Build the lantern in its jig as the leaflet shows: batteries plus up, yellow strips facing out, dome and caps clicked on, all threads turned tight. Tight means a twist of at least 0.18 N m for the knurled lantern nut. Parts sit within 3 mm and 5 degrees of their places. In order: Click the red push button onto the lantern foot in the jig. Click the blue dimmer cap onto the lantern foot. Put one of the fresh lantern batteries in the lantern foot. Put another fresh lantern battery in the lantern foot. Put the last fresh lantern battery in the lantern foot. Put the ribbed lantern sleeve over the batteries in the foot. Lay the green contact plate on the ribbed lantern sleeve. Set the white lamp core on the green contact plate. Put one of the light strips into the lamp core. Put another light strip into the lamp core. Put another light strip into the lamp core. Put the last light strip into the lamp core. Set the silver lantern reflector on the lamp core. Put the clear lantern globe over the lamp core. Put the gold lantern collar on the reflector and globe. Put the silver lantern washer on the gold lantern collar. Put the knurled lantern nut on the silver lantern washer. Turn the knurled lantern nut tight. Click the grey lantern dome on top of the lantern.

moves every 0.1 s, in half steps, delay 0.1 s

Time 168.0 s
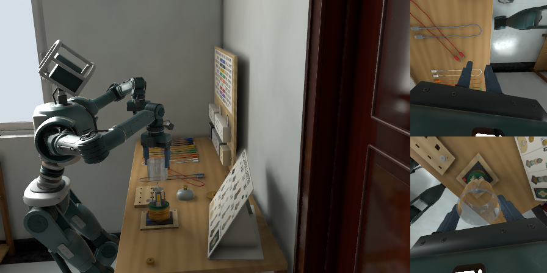C516 R457644626500600500592500461079e414604566 L421633747500600500401500514026e382600807

R500510503
hold
hold
R500522497
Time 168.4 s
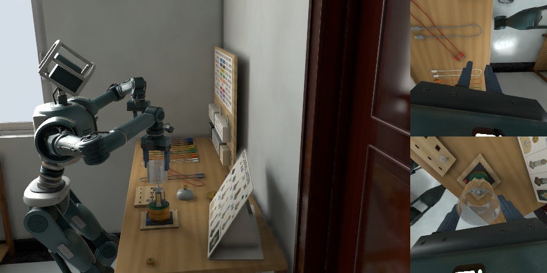C516 R458644627500600500592500462079e414604566 L421633747500600500401500514026e382600807

R500542497500502500500
R502554499
R500556500
R500558500
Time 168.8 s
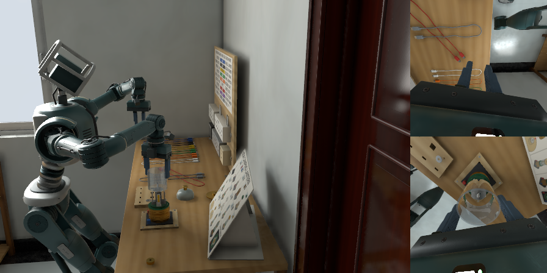C516 R458655626500600500592500461079e413609565 L421633747500600500401500514026e382600807

R500558500
R500552500
R499542498
R500522500
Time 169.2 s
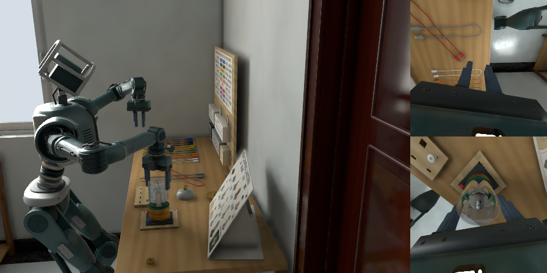C516 R458666626500600500592500461079e413613565 L421633747500600500401500514026e382600807

R500506500
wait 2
R500500500
R498504501
R500508503
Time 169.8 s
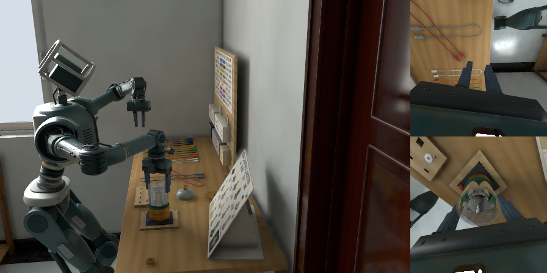C516 R458668626500600500592500461079e413613565 L421633747500600500401500514026e382600807

R500508500
R500508500
R500508500
R500508500
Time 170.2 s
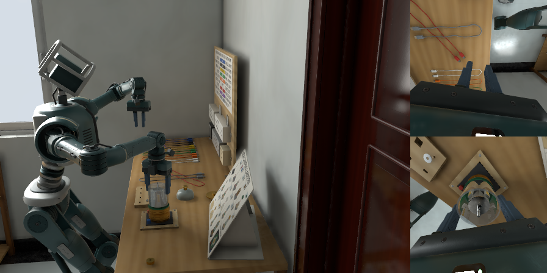C516 R458670627500600500592500461079e413614565 L421633747500600500401500514026e382600807

R500508500
R500506500
hold
R500502500
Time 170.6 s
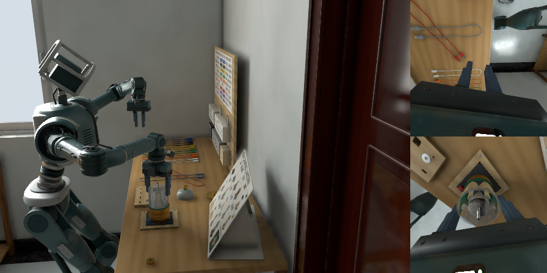C516 R458671627501600500592499461079e413614565 L421633747500600500401500514026e382600807

hold
hold
R500502500500500500510
hold
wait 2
